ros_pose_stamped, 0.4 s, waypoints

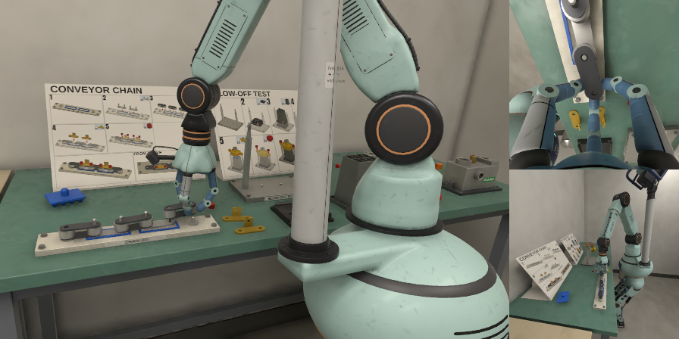R 260 292 48, 1 4 -100, 82 -57 -1, 21, tips 0 -19 146, 17 10 146, -14 8 145. Base. Camera -490 492 394, 86 -40 -31, -40 -91 7
pose: {position: {x: 0.2597, y: 0.2921, z: 0.0479}, orientation: {x: -0.887, y: -0.462, z: -0.013, w: 0.014}}
gripper: {position: 0.0211}
thumb: {thumb_x: 0.0000, thumb_y: -0.0193, thumb_z: 0.1459}
index: {index_x: 0.0171, index_y: 0.0098, index_z: 0.1463}
middle: {middle_x: -0.0142, middle_y: 0.0084, middle_z: 0.1453}
base: {forward: 0.0000, left: 0.0000, turn_left: 0.000}

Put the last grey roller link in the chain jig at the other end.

pose: {position: {x: 0.2465, y: 0.2890, z: 0.0485}, orientation: {x: -0.914, y: -0.406, z: -0.019, w: 0.019}}
gripper: {position: 0.0062}
thumb: {thumb_x: 0.0000, thumb_y: 0.0027, thumb_z: 0.1341}
index: {index_x: -0.0106, index_y: -0.0069, index_z: 0.1269}
middle: {middle_x: 0.0101, middle_y: -0.0060, middle_z: 0.1289}
base: {forward: -0.0001, left: 0.0000, turn_left: 0.000}
